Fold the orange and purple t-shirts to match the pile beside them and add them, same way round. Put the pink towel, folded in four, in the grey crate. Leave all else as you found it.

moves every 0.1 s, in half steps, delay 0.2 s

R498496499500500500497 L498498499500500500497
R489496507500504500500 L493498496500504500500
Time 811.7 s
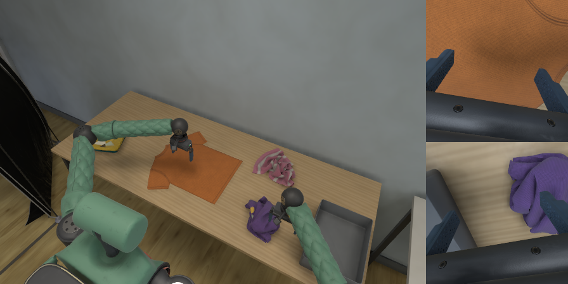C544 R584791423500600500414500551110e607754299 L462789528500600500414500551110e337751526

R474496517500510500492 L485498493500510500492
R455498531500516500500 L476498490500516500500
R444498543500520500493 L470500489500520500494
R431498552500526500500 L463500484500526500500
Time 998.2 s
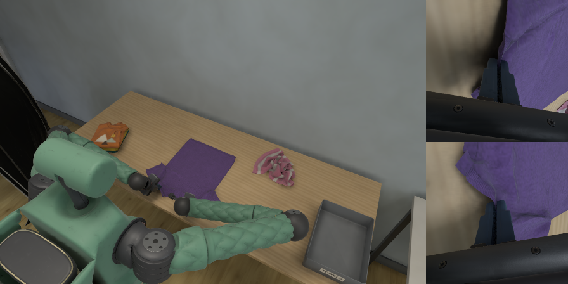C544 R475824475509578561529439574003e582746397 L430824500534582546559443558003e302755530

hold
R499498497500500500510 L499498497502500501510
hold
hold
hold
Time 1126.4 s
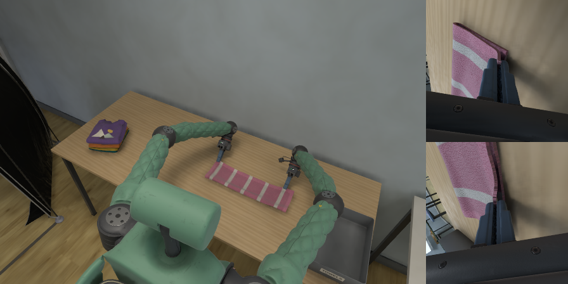C544 R606824499462567436531574560011e619739415 L513824549467567434534574558003e443735507

R499496497500500500511 L500496496499500502511
hold
R500496496 L499496497
R500496496
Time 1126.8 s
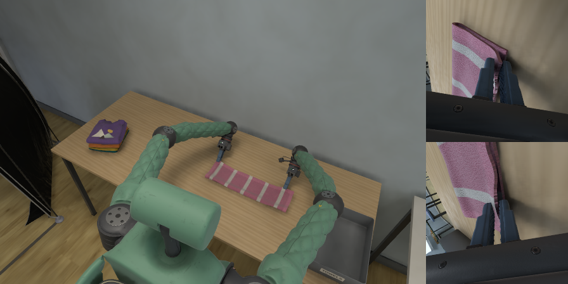C544 R606824499462567436531574560011e619739415 L513824549467567433533574558013e444735507

hold
L499494495
R501492498 L499492497503500499500
R506482506507500497500 L505482508507500497500
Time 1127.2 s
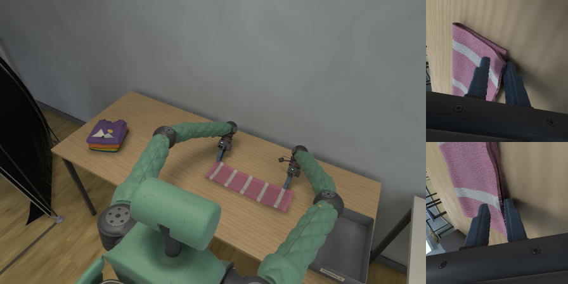C544 R606824499462567436531574560020e619739415 L513824549467567433533574558021e444735507

R511470513513500494503 L509472517511500493503e528490496
R512462512519500493500 L502460515518500490500
R508458502523496493500 L493452508524500487503
R505458491528490496500 L478448501528498484500
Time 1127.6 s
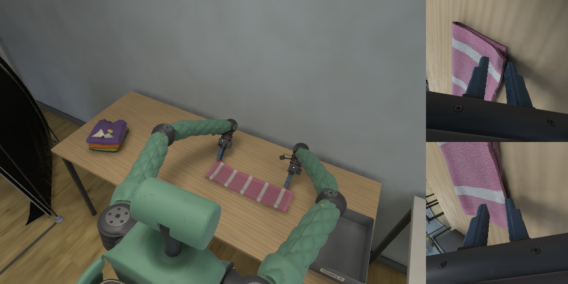C544 R608820502464571440532570564023e621736414 L514821552469571437536570562024e443732507

R502460485531484500500e532468475 L469450497527498486500
R504466481530480504500 L460452497526500488500
R506470483528478508503 L459456494523500488504
R504482481525476508500 L455460494521500489500
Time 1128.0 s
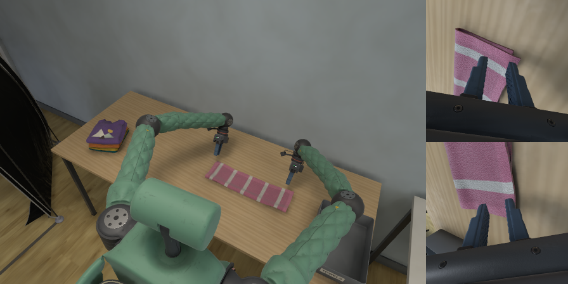C544 R609812500470583453528555579023e631726406 L509811552478585452541553574027e426720509

R504488481525474506500 L453462493518500490500e435472491
R502492480525474506500 L447458491515498490500e436470489
R502494480525474506500 L440456487515498490504
R502496478526474504500 L430456484515500490500
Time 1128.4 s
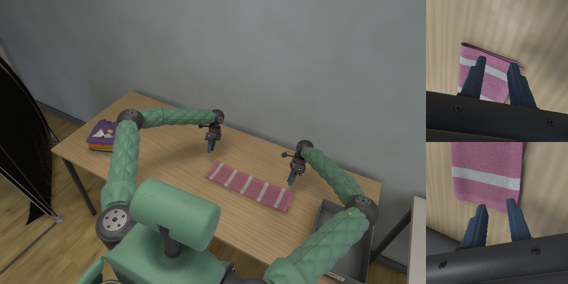C544 R609809497474590464510539591026e639722396 L500803551485593466545537581031e406711508

R502498478524472503500 L425458481516500493500
R501496479523470505503 L420460477513500494500
R501498479521470504500 L418460476513500494504e416486468
R501498479521472504500 L414464476511500493500
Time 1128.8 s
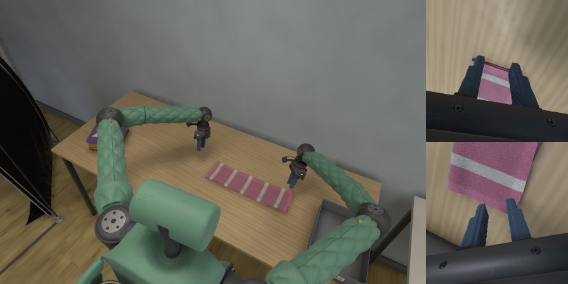C544 R610809493477594476490522597026e646720387 L485795548491597477547525585035e385705503

R499498478521470501500e512506477 L415462474510500495500
R501496479521470501500e511502481 L413464473510500495500
R498496480519470500500 L416466473510500495500
R501502479517470499500 L414472472508500495500e423516453
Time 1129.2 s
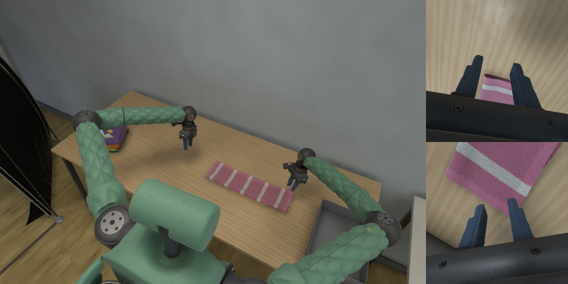C544 R609808489480597486468507595029e651721378 L467787544495599485548515587039e363702493

R499494483517468499500e507506485 L421462473507500497500e434502455
R498502480515468498500 L423468472507500497500e439502454
R499508478514466497500 L423474472507500497500
R499502483514466497500 L427470474507500500500
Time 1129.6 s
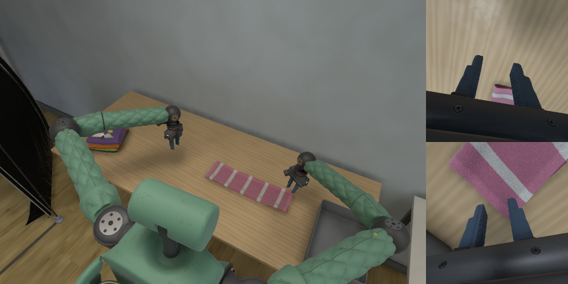C544 R609809486483598494448496585029e654719372 L449781538499600491548508587039e344703481

R499506483514466497500 L423472472507500500500
R496512484514466497500 L424472471507500500500
R496514484512466496500 L429474471
R498514485512470496500 L438478474504500500500
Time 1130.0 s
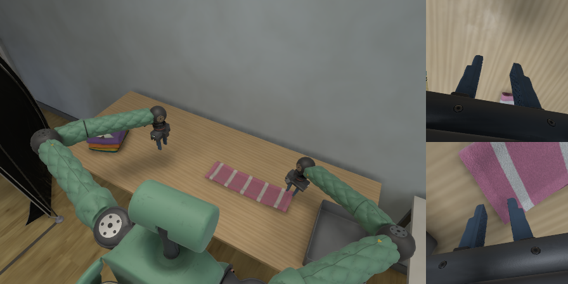C544 R608810482486599500428490569029e656721367 L433776533501600497548503588039e328708468

R500512488509476496500 L450482479503500502500
R499508490507480497500 L460486481503500502500
R500504493504486498500e496500511 L473488486
R499502495503492499500 L486492492
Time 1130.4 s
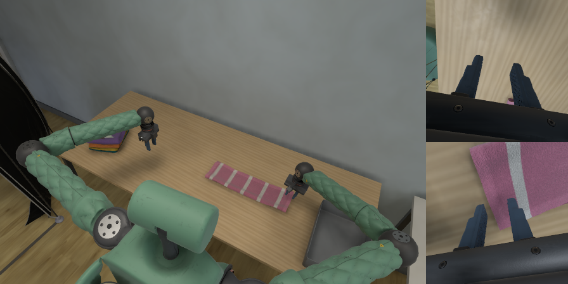C544 R608813480489599505415488552029e657723363 L421772528500600500548500588039e318713456

hold
L500498496
hold
R502496497
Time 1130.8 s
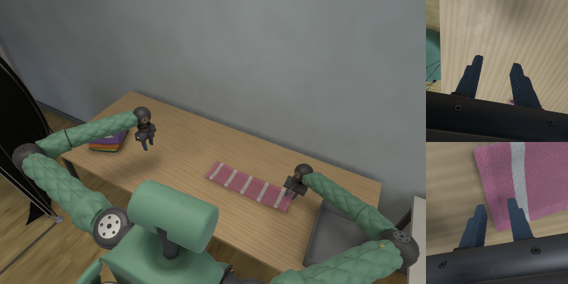C544 R607814479489599506413488547029e658722362 L418771527500600500548500588039e315714453

hold
R502496497
R502496497 L500494496
hold
R502496497
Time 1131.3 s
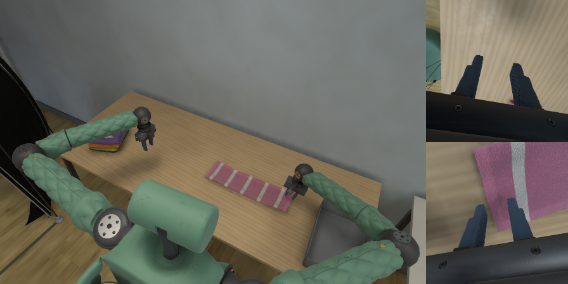C544 R608814479489599506413488547029e658722362 L418771527500600500548500588039e315714452

hold
hold
R501506498
R501516498500500500503
R502526501
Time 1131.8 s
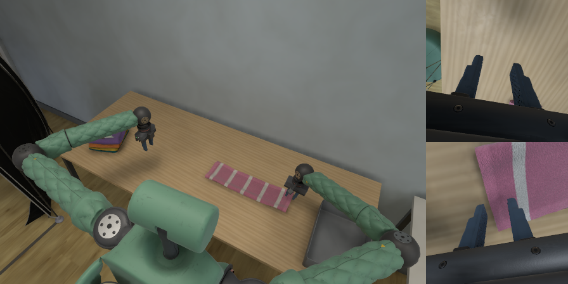C544 R608814479489599506413488547029e658722362 L418771527500600500548500588039e315714452

R503532502
R502534501
R500530500
R502524501
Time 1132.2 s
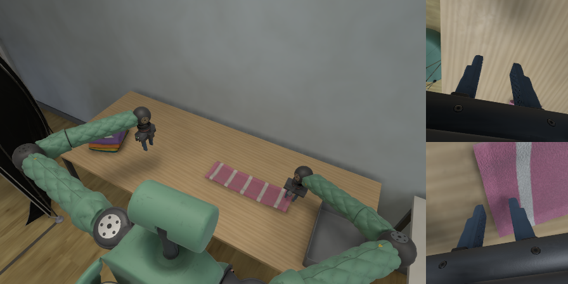C544 R608820480489599506413488547032e657725363 L418771527500600500548500588039e315714452

R503516499
R501508498
hold
hold
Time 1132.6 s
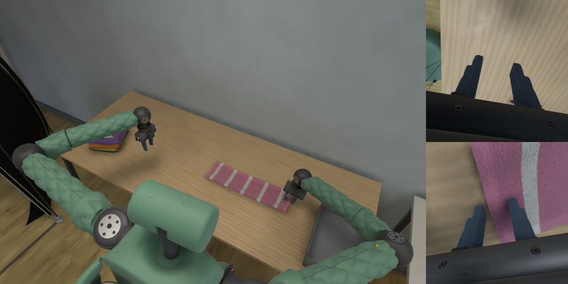C544 R609825480489599506413488547032e657728364 L418771527500600500548500588039e315714452

hold
hold
hold
R499498497
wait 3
R501500498
R501502498
R499504497
R499504497
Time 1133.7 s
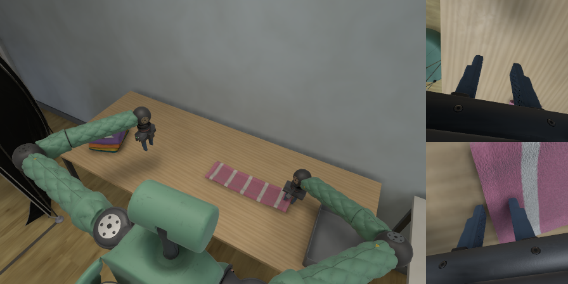C544 R608826480489599506413488547032e656728365 L418771527500600500548500588039e315714452

R499504497
R501502498
R501504498
R499504497
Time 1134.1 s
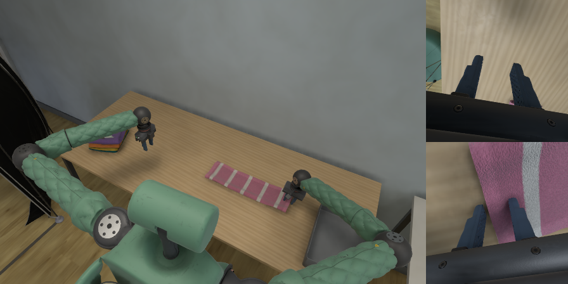C544 R608827480489599506413488547032e656729365 L418771527500600500548500588039e315714452

R498504499500500500494
R497504501501500503500
R496502500502500504494
R497502498503500507500
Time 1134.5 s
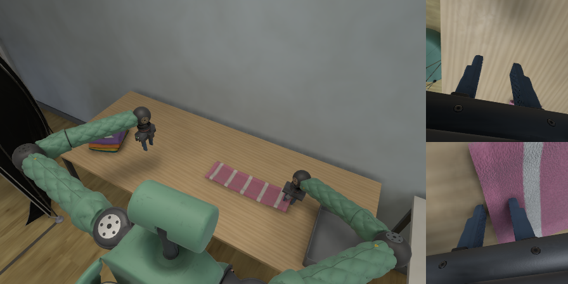C544 R608828481489599506413487547027e656729365 L418771527500600500548500588039e315714452

R498504499503500507493
R497502501505500508500
R496504500505500508493
R496504500505500508500
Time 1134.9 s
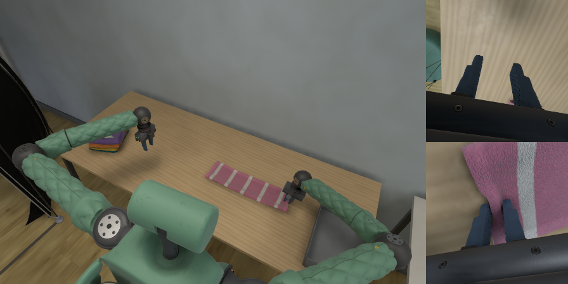C544 R607828481485599508413483547017e656731364 L418771527500600500548500588039e315714453

R496502500505500508494
R496502500
R496504500500500500494
R497502498500500500494
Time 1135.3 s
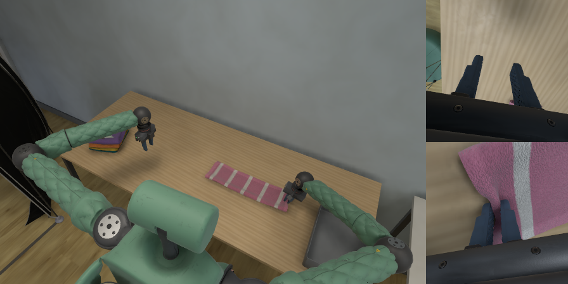C544 R606827482479597511414476546012e657732362 L418771527500600500548500588039e315714453

R498502499500500500495
hold
hold
hold
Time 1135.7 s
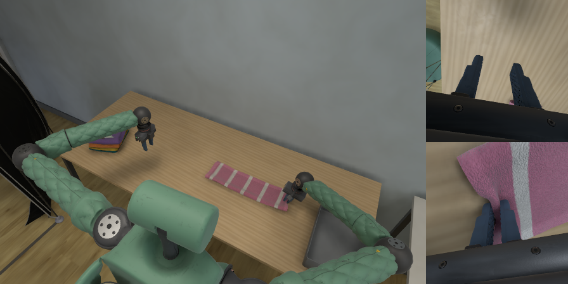C544 R606827482479597512415476546011e657733362 L418771527500600500548500588039e315714452

hold
R499504497
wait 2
R499490497
R497474498
R493454500498500499500
R489440503499500497500
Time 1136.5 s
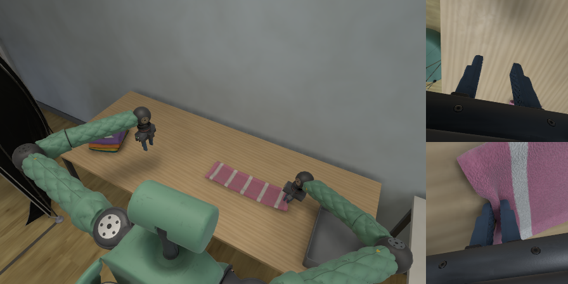C544 R606826482479597512415476546011e657733362 L418771527500600500548500588039e315714452

R484430507498500496500
R479426511497500493500
R470428515495500492500e486460543
R464432518495500492500 Le511492513
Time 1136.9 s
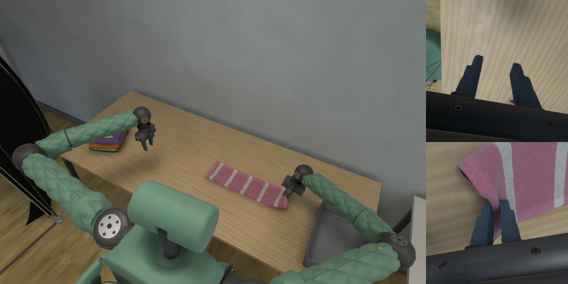C544 R603814483481598510414478546011e657728362 L418771527500600500548500588039e315714452

R460438520494500491500
R456442522495500490500
R453450523496500488500
R449450526494500487500
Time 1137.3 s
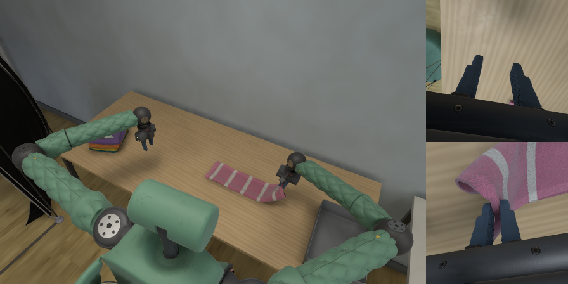C544 R595801488487599507413486547011e655718370 L418771527500600500548500588039e315714452

R447456526494500487500
R444462527492500486500
R440466529492500486500
R439472531492500486500
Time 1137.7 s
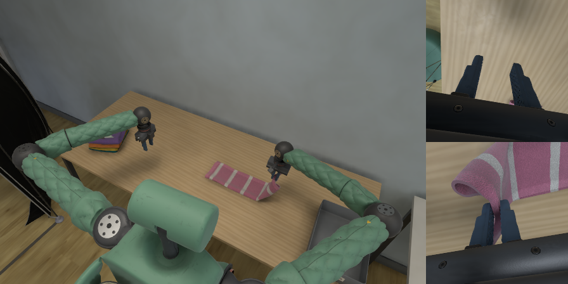C544 R584792494496600502412496548011e648711382 L418771527500600500548500588039e315714452

R439476531492500486500
R439478531492500486500
R435484531493500484500
R434486532493500484500e421486583
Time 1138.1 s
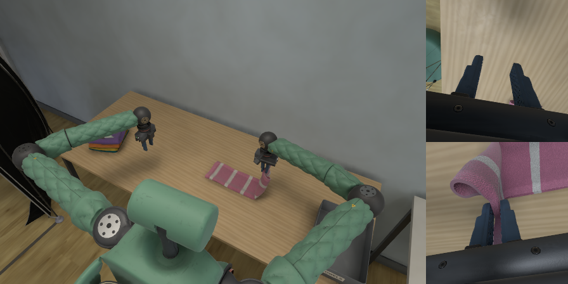C544 R572787501507600496412508548011e638706397 L418771527500600500548500588039e315714452

R436492532493500484500e419490580
R436496532492500486500e416496578
R436504532492500486500
R439506531493500484500
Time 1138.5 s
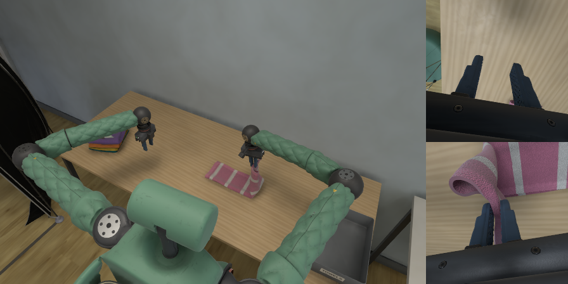C544 R558785508518598490414521547011e624702412 L418771527500600500548500588039e315714452

R437510530493500484500
R436512532492498486500
R439516531492500486500
R440522529493500484500
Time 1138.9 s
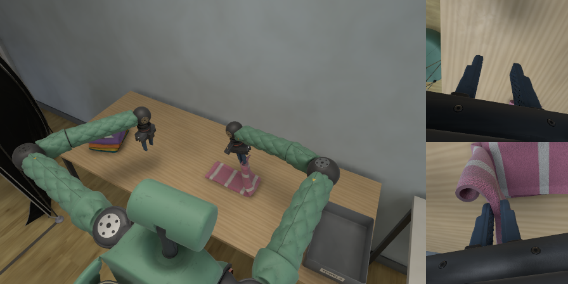C544 R545787515529595484417533545011e608702425 L418771527500600500548500588039e315714452

R440528529493500484500
R444532527494500487500
R447536526494500487500
R449542526496498488500
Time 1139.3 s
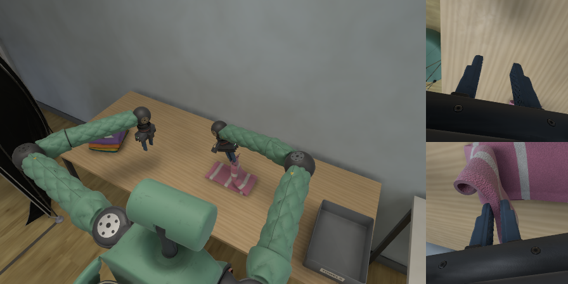C544 R532793522538590479421544543011e589705436 L418771527500600500548500588039e315714453

R453546523496498488500
R455550520495500490500
R458556519496500491500
R465556516498500492500
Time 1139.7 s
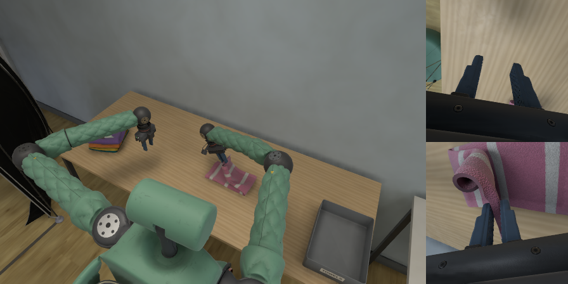C544 R521803528546585475425553541011e571713444 L418771527500600500548500588039e315714453

R474554512497498493500
R481548507498498496500
R488536504499500497500
R493528500
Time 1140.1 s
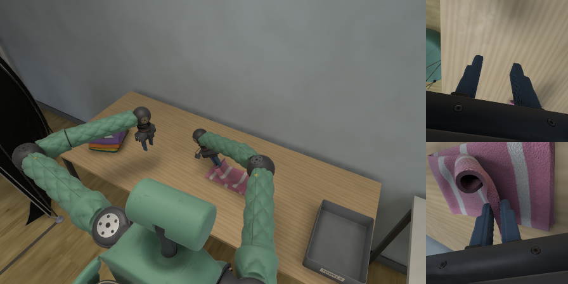C544 R514814532551582472428558539011e555723448 L418771527500600500548500588039e315714453

R497514498
hold
R499496497
hold
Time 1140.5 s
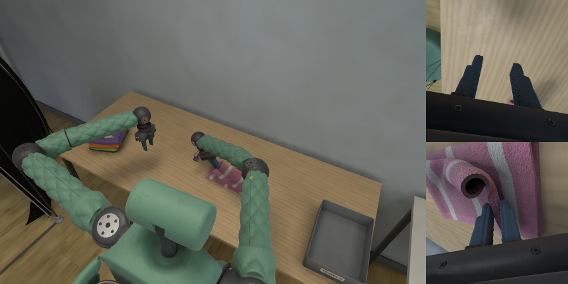C544 R513820533551581472429559539011e550728448 L418771527500600500548500588039e315714453

hold
R497496498
R492494502498500499500
R485494505
R481494507
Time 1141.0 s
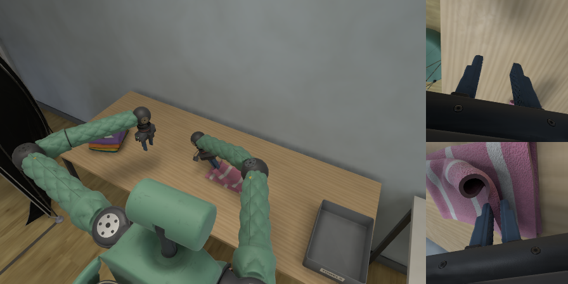C544 R512820533551581472429559539011e549728448 L418771527500600500548500588039e315714453

R480496509
R479498508
R480502506502500501500
R482504506503500502500e455546496
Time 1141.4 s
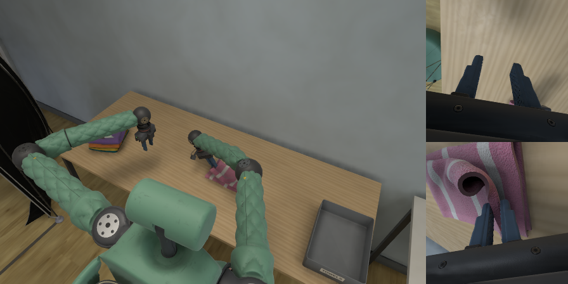C544 R508820535552581471429559538011e543730449 L418771527500600500548500588039e315714453

R486506503e462556493
R494506499e464552494
Re464536497
R499498497
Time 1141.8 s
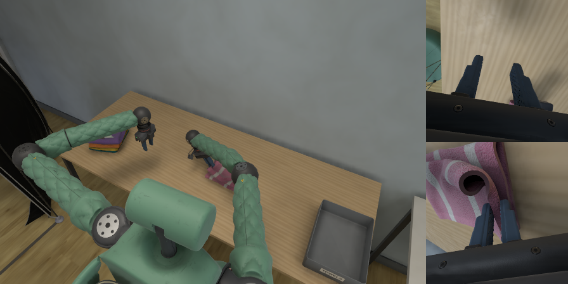C544 R504821537551581472428558539011e540735448 L418771527500600500548500588039e315714453

hold
hold
hold
R502496497500500500510
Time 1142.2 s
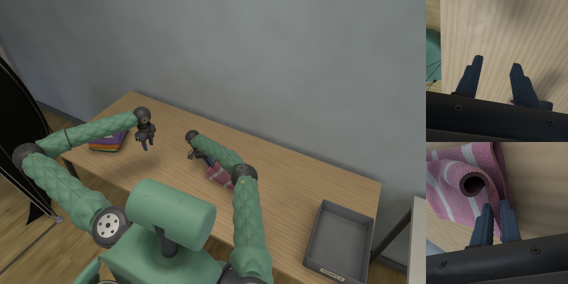C544 R504821537551581472429558539011e539737448 L418771527500600500548500588039e315714453

R503496495500500500503
R501498494500500500517
R500498496
hold
hold
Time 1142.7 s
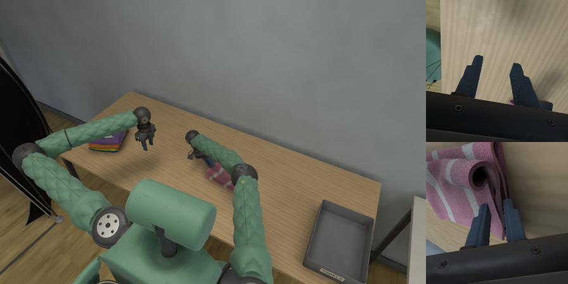C544 R504821537551581472429558539028e539737448 L418771527500600500548500588039e315714453

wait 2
R500494496501500503500
R493484500503500507500
R488474504507500511505
R486468503510500515500
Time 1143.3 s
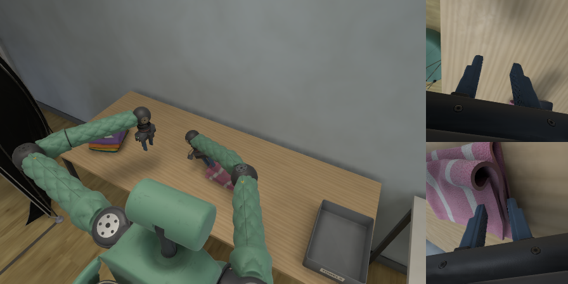C544 R504821537551582472428558539028e540737448 L418771527500600500548500588039e315714453

R493468500511500521511
R499470497513500524500
R505472496513500524504
R507476492512500523500
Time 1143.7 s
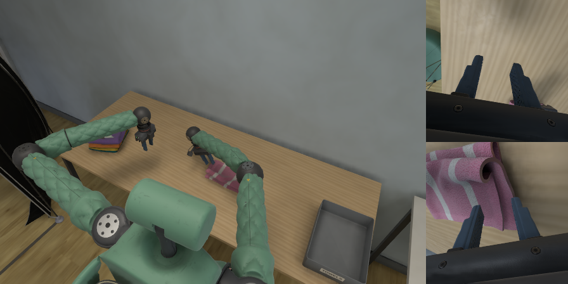C544 R501816539542588477423547542039e547733448 L418771527500600500548500588039e315714453

R509482489509500520503
R509490489509500517500
R508494491507500511500
hold
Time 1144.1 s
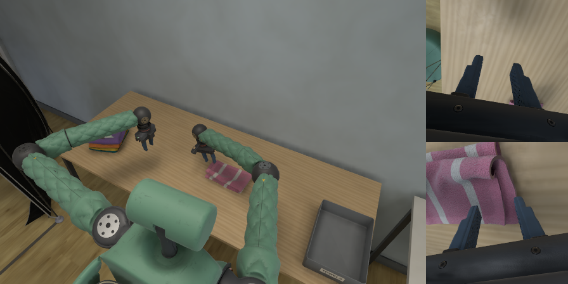C544 R503812538527595486416531545046e562731445 L418771527500600500548500588039e315714453

hold
hold
hold
R502506497501500503503
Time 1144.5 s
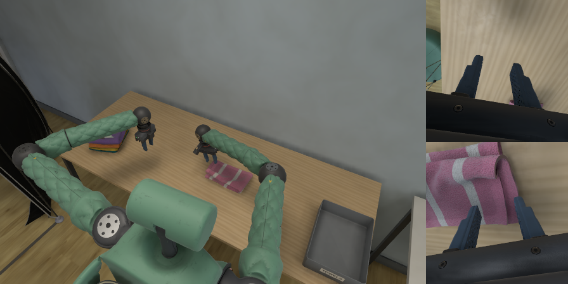C544 R503811537522597489415525546046e567731444 L418771527500600500548500588039e315714453

R504516498501500505507
R505528499503500507500
R504534500505500508509
R503536499506500509500
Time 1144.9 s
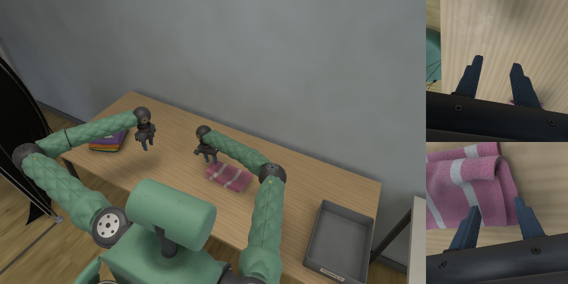C544 R504813537520597489414523546049e568732444 L418771527500600500548500588039e315714453

R502532501505500508500
R503524499503500507500
R503518499503500507500
R503508499
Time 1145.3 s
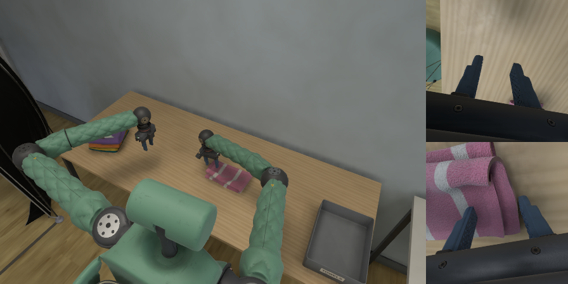C544 R504821538515599492413517547058e571737442 L418771527500600500548500588039e315714453

R501502498502500501503
hold
R500496496
hold
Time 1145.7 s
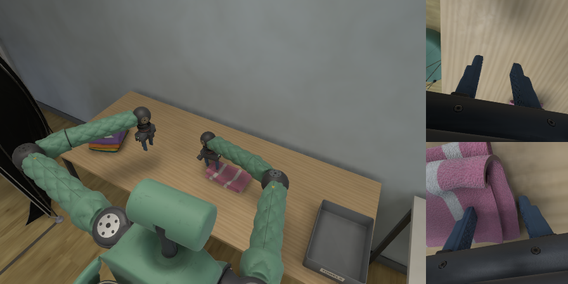C544 R505824538512599493413514547058e572739442 L418771527500600500548500588039e315714453

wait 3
R501500498
R502502497
R500504496
R500502496
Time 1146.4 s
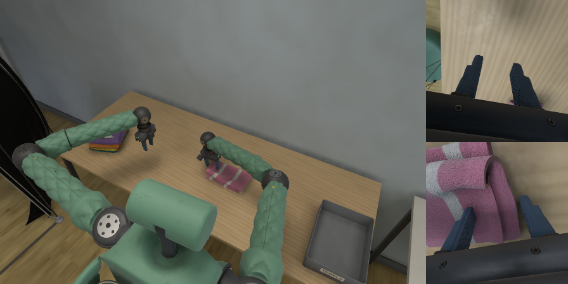C544 R505824538512599493413514547061e572739442 L418771527500600500548500588039e315714453

R502502497
R502502497
R502504497
R502504497
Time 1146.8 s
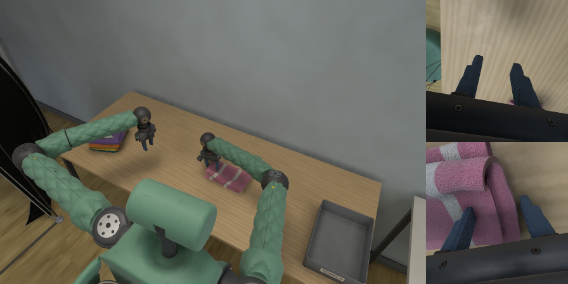C544 R505825538512599493413514547061e572740442 L418771527500600500548500588039e315714453

hold
R502500497500500500493
R503498495498500499500
R506498494498500496487
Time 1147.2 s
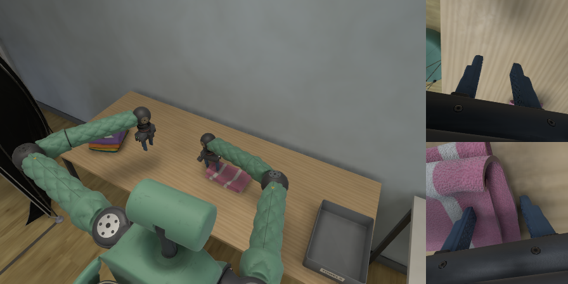C544 R505826538513599493413514547060e571740442 L418771527500600500548500588039e315714453

R507500492
R507500492498500496493
R509500494498500496500
R508500495499500495493
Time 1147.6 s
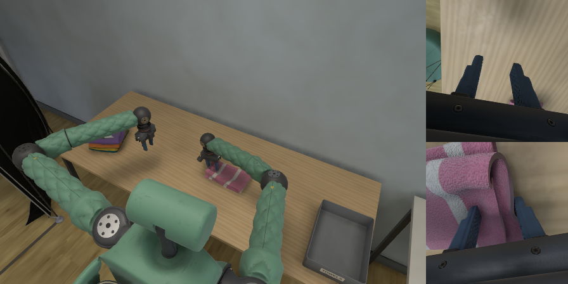C544 R506826537515599492413517547047e571740442 L418771527500600500548500588039e315714453

R509500494497502493500
R508500495497502493492
R508502495497500493500
R506500494498500496493
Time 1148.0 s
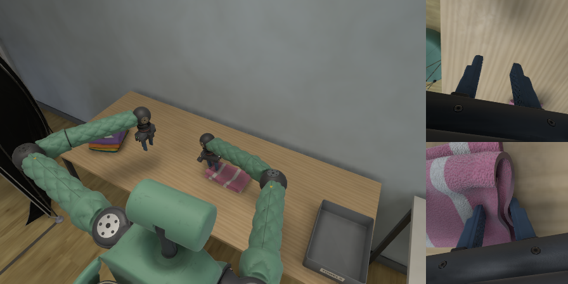C544 R507826537519598490414521546033e569739442 L418771527500600500548500588039e315714453

R507500492
R507502492500500500492
R509502494
R507502492502500501492
